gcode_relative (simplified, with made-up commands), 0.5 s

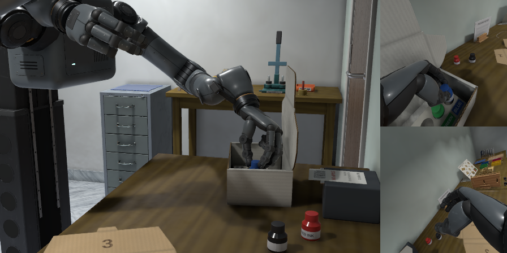R 473 -335 1162, 80 38 -46, 43 -90 1, 40, tips 16 18 124, 26 75 124, 6 75 124, -13 40 67. L 618 -66 887, -3 -41 -91, -97 23 -7, 16, tips 17 -31 123, 25 -64 125, 6 -63 124, -14 -43 57. Base. Camera 870 -1020 1192, -39 89 -22, 92 40 -1

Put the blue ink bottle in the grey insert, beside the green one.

T1 G91 G1 X0.0 Y0.0 Z0.0 A0.0 B0.0 C0.0 S40.3
T2 G91 G1 X-0.2 Y3.1 Z-8.3 A0.0 B0.0 C0.0 S1.5
